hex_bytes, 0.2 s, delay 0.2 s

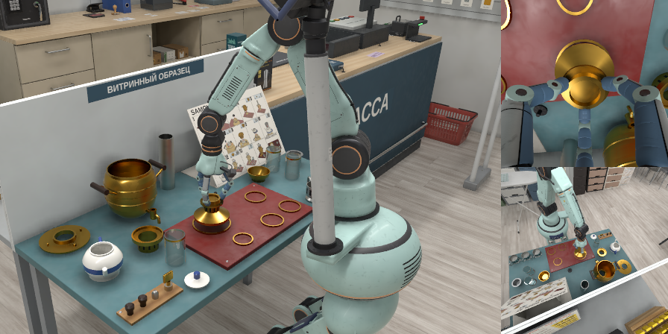R -93 778 1361, -1 100 -1, -97 -1 -24, 47, tips 0 -31 146, 28 17 146, -26 15 146. Base. Camera 879, 2 44 90, 100 -3 0

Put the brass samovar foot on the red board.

7F77FD836800800800C70800800800800800800800800800800800800
